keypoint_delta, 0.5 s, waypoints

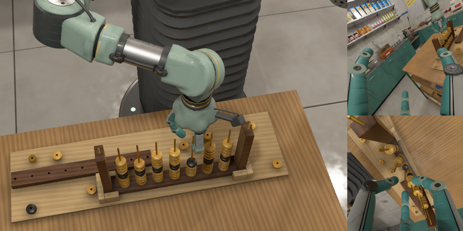R 46 981 560, -1 100 0, -76 0 -65, 34, tips 0 -25 147, 21 12 147, -21 13 146. L 510 873 779, -49 7 -87, -87 4 49, 142, tips 0 82 147, 71 -41 147, -71 -41 147. Camera 2013, 0 85 53, 100 0 0

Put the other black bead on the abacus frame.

R422456498503500504496500498t500500500i500500500m500500500 L500500501500500499500500499
